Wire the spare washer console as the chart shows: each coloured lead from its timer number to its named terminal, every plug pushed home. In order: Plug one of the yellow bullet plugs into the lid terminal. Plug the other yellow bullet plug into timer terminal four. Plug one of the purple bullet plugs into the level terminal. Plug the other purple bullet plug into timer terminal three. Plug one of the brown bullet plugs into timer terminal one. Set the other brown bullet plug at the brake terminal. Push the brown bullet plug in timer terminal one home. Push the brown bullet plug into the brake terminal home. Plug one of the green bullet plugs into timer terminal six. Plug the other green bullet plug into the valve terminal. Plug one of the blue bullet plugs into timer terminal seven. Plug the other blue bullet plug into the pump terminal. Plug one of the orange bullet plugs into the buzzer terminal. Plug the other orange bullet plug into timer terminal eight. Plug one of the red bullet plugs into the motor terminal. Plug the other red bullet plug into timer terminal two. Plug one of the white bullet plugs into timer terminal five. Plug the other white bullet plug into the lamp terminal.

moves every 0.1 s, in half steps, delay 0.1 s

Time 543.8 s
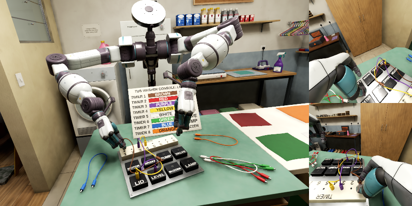C521 R453616422552585504510499401000t521543653i526569655m508556579e344528519 L517591408475596508493490599021t521471653i522413655m508445593e605496507

R500484500
R500484500
R500488500
hold
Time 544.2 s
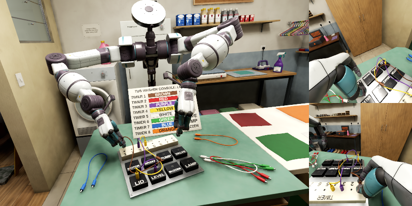C521 R453614422552585504510499400000t521544653i526569655m508556579e344527520 L517591407475596508493490599021t521471653i522413655m508445593e605497507

Rt506520493
hold
L500500500
hold
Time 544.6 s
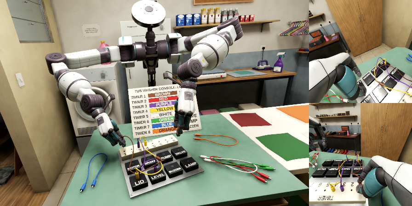C521 R453613422552585504510499401000t522543653i526569655m508556579e343527520 L517591407475596508493490599021t521471653i522413655m508445593e605497507

R500498500 Lt500498500i500502500
R502496500 Lt500496499i500505499m500500499
R504490498 Lt500500501i500501500m500500501
R506482496 Lt500499500i500501500m500500501
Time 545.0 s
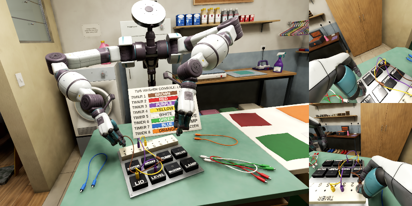C521 R453613422552585504510499401000t522543653i526569655m508556579e344526520 L517591408475596508493490599019t521469653i523415655m509445593e605496507

R512470495500500502500e504480494 Lt501493499i501508499m500500498
R518456493500500504500 Lt500499500i500501500m500500499
R527434487500500504500 Li500498500m500500501
R535416486500500506500 Lm500500502
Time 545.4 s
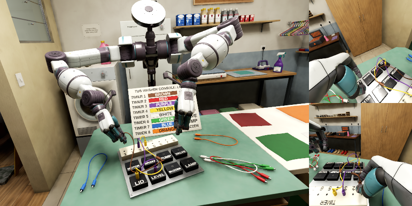C521 R455606420551586504510499400000t522543653i526569655m508556579e344523518 L517591407475596508493490599012t522465652i523420654m509446591e605496507

R539398482500498508500e519452477 Lm500500501
R539392482499498510500e523442475
R541388484499500510500e527444475
R541386484499500510500e529446476
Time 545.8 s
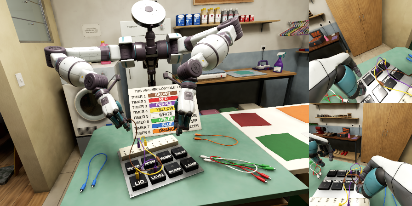C521 R463586417547588504510499401000t522543653i526569655m508556579e348514514 L517591408475596509493489599017t521468653i523416654m509446593e605497507

R539388484499500510500e531446476
R537392484499500510500e535442476
R539384482499500510500
R539386482499498510500
